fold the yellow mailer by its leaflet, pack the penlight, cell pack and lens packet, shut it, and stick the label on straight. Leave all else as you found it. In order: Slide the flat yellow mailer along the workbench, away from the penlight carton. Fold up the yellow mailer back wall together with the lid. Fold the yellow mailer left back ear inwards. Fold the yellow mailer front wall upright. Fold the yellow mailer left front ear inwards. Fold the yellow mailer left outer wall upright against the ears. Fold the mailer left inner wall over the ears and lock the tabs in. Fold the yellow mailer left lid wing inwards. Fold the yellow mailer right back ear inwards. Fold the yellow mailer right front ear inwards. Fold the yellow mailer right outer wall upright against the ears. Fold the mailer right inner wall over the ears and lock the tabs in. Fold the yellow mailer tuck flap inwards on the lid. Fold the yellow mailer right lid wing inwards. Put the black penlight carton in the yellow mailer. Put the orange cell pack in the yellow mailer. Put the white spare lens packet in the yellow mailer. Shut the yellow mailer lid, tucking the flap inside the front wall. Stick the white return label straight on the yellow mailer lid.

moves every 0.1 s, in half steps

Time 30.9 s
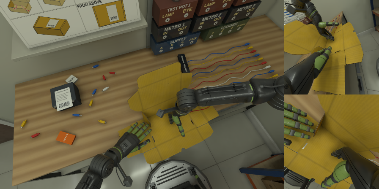C565 R537672286525576440471565570092t515493625i521598627m504601625r487601621l472600605e607600297 L487682269512599513434517427029t555396574i528357598m503347602r482355597l460376584e435618182

Ri503518491 L542490512492478506500i499500499e505510524
Ri503517492 L529492514493482505500i500501501
Ri503516492 L500498500500500500500
L469504480505518497500
L448506478508524494500
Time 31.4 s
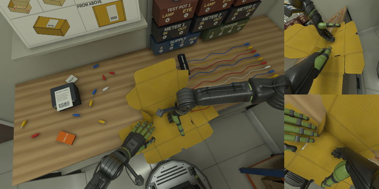C565 R537673287525576440471565570091t515493625i522599623m504598625r487601621l472600605e607600297 L491681268508599511439514422030t555396574i527357597m505346602r482355597l460376584e435617183

Ri501514497m500516499 L443506482509524491500
Rm500516498 L436502479507520493500
Ri501513498 L435498475503516498500m499500500
Rm500517498 L458496483502510499500
L487498495
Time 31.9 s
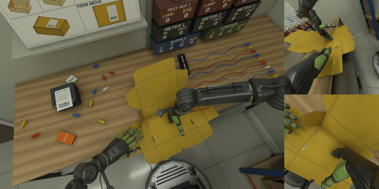C565 R537673287524576440471565570091t515493625i521599624m504599626r487601621l472600605e607600297 L476681262516598514428521434030t555396574i527357597m504346602r482355597l460376584e433611175

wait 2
Ri501514496m501516497
Rm501517497
L501500504
Ri501514496
Ri501513496
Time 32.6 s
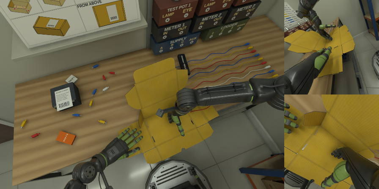C565 R537672287524576440471565570092t515493625i521599626m504601625r487601621l472600605e607600297 L476681262516598514428521434030t555396574i527357597m504346602r482355597l460376584e433612175

hold
Ri500513496
hold
Le498492504
Le496486508
Ri501514495 Le494482509
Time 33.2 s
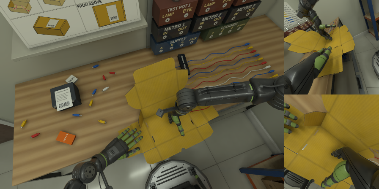C565 R537672287524576440471565570092t515493625i521599626m504601625r487601621l472600605e607600297 L476681262516598514428521434030t555396574i527357597m504346602r482355597l460376584e433610176

Ri501515495 Le495482511
Le496484512
Rm501515497
Ri500516494
hold
hold
